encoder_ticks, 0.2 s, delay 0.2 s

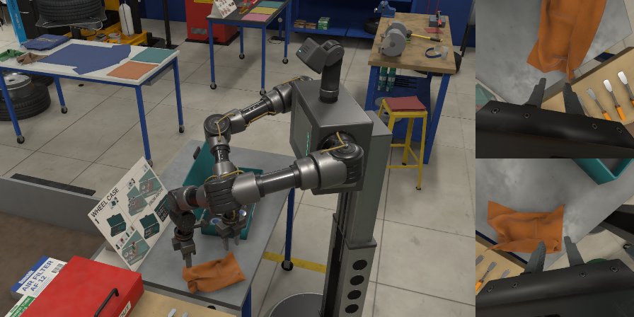R joints 79 -14 -115 82 -66 -7 69, 404 74 956, 0 0 -100, -88 -48 0, 37. L joints 84 8 -121 69 -58 5 -12, 576 134 957, 0 0 -100, -24 97 0, 34. Torso joints 932. Base. Camera 530 1337 2168, -10 -83 -54, -99 13 -2
2951,1885,736,2981,1296,1966,2829,37,3005,2141,667,2834,1390,2108,1909,34,932,0,0,2048

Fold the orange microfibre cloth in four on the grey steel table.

2973,1898,708,3027,1324,1971,2657,34,3004,2105,657,2792,1392,2133,1864,34,933,0,0,2048
